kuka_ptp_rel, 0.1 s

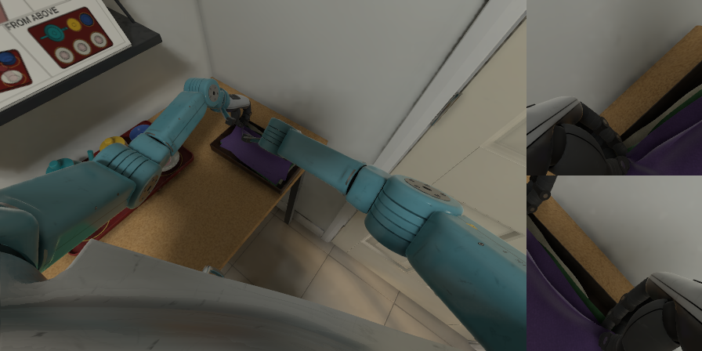R joints 60 -12 -81 47 15 -73 86, 549 57 36, 0 0 -100, 96 -29 1, 0, tips 16 42 122, 21 55 125, 4 56 124. L joints 45 15 -21 54 37 -52 -19, 637 234 42, 4 -1 -100, -93 37 -4, 0, tips 16 -42 122, 21 -56 124, 4 -59 124. Torso joints 366. Base. Head 15 58. Camera 116 18 608, 51 14 -85, 26 -97 0

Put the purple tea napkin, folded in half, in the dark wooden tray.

R: PTP_REL {A1 0.00, A2 0.02, A3 0.00, A4 0.05, A5 -0.01, A6 -0.02, A7 0.01}
L: PTP_REL {A1 -0.04, A2 0.09, A3 0.04, A4 0.11, A5 0.06, A6 -0.07, A7 -0.04}
L: GRIP(0.5)
